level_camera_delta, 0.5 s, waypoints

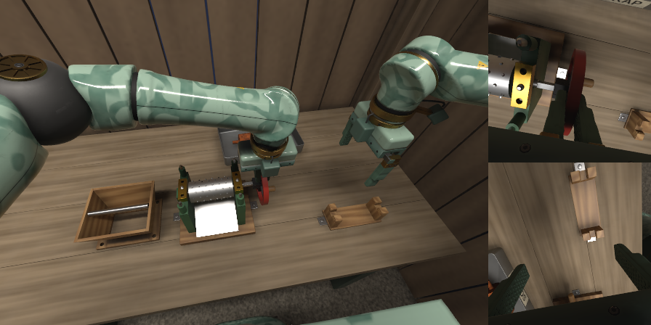R 256 373 309, 0 100 0, 17 0 -98, 110. L 43 423 298, -2 99 12, 99 0 16, 12. Base. Head -8 51. Camera 576, 0 78 63, 100 0 0

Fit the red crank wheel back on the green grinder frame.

R500500500500501499500 L475499496500500500489 B499499500 E500500
